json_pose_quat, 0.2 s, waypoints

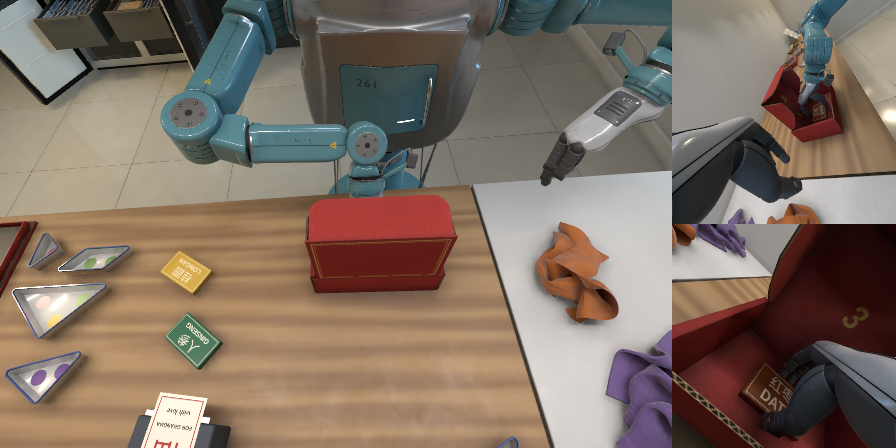R 487 -9 21, 0 0 -100, 99 11 0, 52, tips 15 11 124, 21 78 125, 4 79 125. L 419 270 193, 6 -7 -100, -64 76 -9, 14, tips 15 -27 125, 15 -67 126, 7 -43 74. Base. Camera 808 -10 633, -52 -11 -84, -10 99 -7
{"right": {"position": [0.487, -0.009, 0.021], "rotation": [0.002, 0.668, 0.744, -0.001], "gripper": 0.052, "thumb": [0.015, 0.011, 0.124], "index": [0.021, 0.078, 0.125], "middle": [0.004, 0.079, 0.125]}, "left": {"position": [0.419, 0.270, 0.193], "rotation": [0.016, -0.341, 0.939, -0.041], "gripper": 0.014, "thumb": [0.015, -0.027, 0.125], "index": [0.015, -0.067, 0.126], "middle": [0.007, -0.043, 0.074]}, "base": [0.000, 0.000, 0.000]}

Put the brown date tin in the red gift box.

{"right": {"rotation": [0.001, 0.667, 0.745, -0.002], "gripper": 0.038, "thumb": [0.015, 0.016, 0.124], "index": [0.021, 0.076, 0.125], "middle": [0.004, 0.077, 0.125]}, "left": {"thumb": [0.015, -0.027, 0.124], "middle": [0.007, -0.043, 0.075]}}
